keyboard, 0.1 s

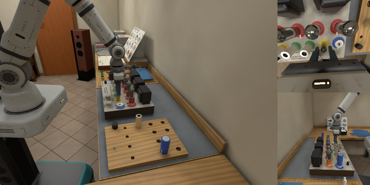R -102 413 759, 0 100 0, 24 0 -97, 32. Base. Camera 532, 1 48 88, 100 -3 0

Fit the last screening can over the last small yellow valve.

> d2 r18 s3
